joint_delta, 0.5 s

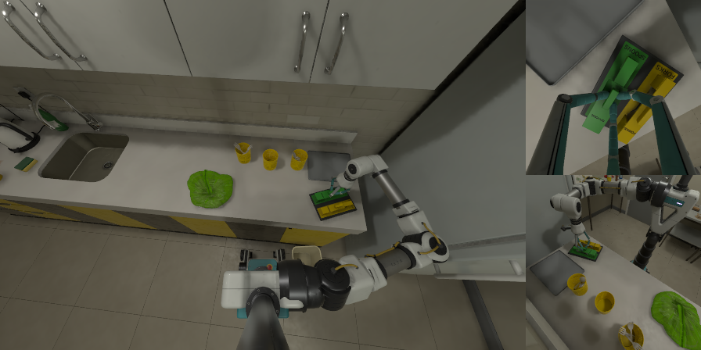R joints 59 77 -55 99 -95 92 4, 461 -412 67, 1 5 -100, -96 -27 -2, 14, tips 0 -16 199, 10 6 199, -11 6 199. Torso joints 377. Base. Camera 62 -12 1004, 48 0 -87, 0 -100 -1

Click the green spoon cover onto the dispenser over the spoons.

R500501500495496500494486t500509498i498493499m502493499 B500500500
